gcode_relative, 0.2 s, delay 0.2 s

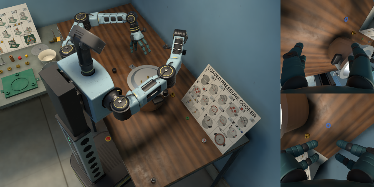R 602 -86 174, -1 0 -100, 87 49 -1, 37, tips 18 -26 111, 19 27 112, -19 27 111, -19 -27 112. L 504 139 185, -5 -43 -90, 14 -90 42, 112, tips 18 66 131, 19 -66 131, -19 -66 131, -19 66 131. Base. Camera -290 -797 1282, 40 47 -78, 76 -65 0

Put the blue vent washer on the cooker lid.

T1 G91 G1 X0.5 Y-0.6 Z-38.0 A0.0 B0.0 C0.0 S34.7
T1 M100 (middle) 0.0 1.9 -0.3
T2 G91 G1 X0.1 Y-0.3 Z0.0
